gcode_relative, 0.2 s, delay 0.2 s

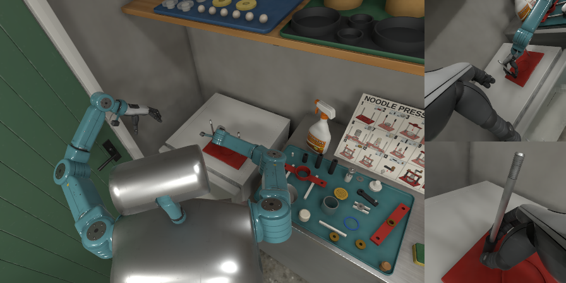R 669 -67 -6, 23 41 -88, 89 -45 2, 38, tips 15 20 124, 24 73 126, 6 73 125. L 552 198 271, 0 0 -100, -50 86 0, 96, tips 15 12 123, 21 -106 124, 4 -106 125. Base. Camera -199 -162 986, 65 8 -76, -5 -99 -15

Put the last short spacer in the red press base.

T1 G91 G1 X-0.1 Y0.0 Z12.7 A0.0 B0.0 C0.0 S37.8
